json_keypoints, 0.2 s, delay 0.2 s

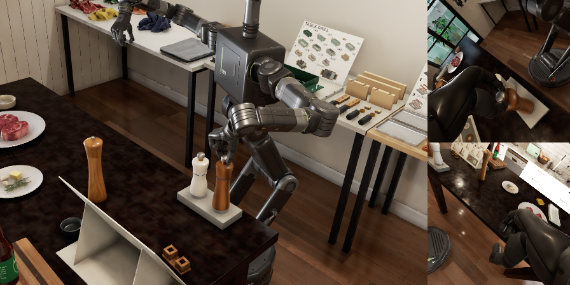R 371 -399 302, -16 19 -97, 76 64 0, 15, tips 17 26 107, 18 68 107, 6 44 74, -10 40 66, -21 39 60. L 318 472 240, 0 0 -100, -5 100 0, 21, tips 15 -27 125, 25 -63 126, 6 -63 125, -10 -43 56, -22 -42 50. Base. Camera 941 1566 1056, -40 -76 -52, -90 43 7
{"right": {"points": [390.8, -422.4, 418.2, 358.0, -410.4, 302.1, 384.9, -387.7, 302.1], "thumb": [17.1, 25.7, 106.8], "index": [17.6, 68.0, 107.4], "middle": [6.4, 43.7, 74.0], "ring": [-9.7, 40.3, 66.2], "little": [-21.5, 39.3, 59.8]}, "left": {"points": [318.0, 472.6, 359.7, 317.4, 492.7, 239.7, 319.5, 452.0, 239.7], "thumb": [14.8, -27.2, 124.8], "index": [24.5, -62.5, 126.5], "middle": [6.5, -63.3, 125.4], "ring": [-10.0, -43.3, 55.7], "little": [-22.0, -42.1, 50.5]}, "base": [0.0, 0.0, 0.000]}

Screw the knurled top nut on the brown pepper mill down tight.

{"right": {"points": [390.7, -422.2, 418.3, 357.9, -410.3, 302.1, 384.9, -387.5, 302.2], "thumb": [17.2, 25.7, 106.9], "index": [17.6, 68.1, 107.4], "middle": [6.4, 43.8, 73.8], "ring": [-9.6, 40.3, 66.3], "little": [-21.2, 39.4, 59.4]}, "left": {"points": [317.8, 472.8, 360.0, 316.8, 499.7, 240.0, 319.7, 445.4, 240.1], "thumb": [14.7, -21.3, 124.8], "index": [24.3, -71.5, 125.4], "middle": [6.5, -70.0, 125.5], "ring": [-10.0, -39.3, 59.7], "little": [-21.0, -39.1, 53.5]}, "base": [0.0, -0.1, 0.000]}
